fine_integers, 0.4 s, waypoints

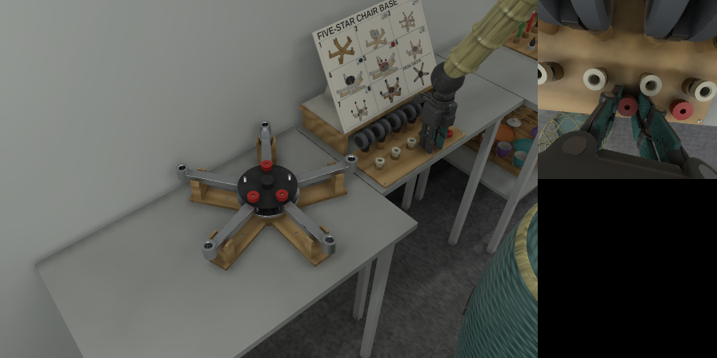R 480 -558 20, 0 0 -100, -47 -88 0, 26. Camera 192 629 1033, 43 -56 -71, -82 -57 -4
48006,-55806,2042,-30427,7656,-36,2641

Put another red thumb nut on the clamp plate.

48216,-55353,8779,-30612,6844,-55,1637
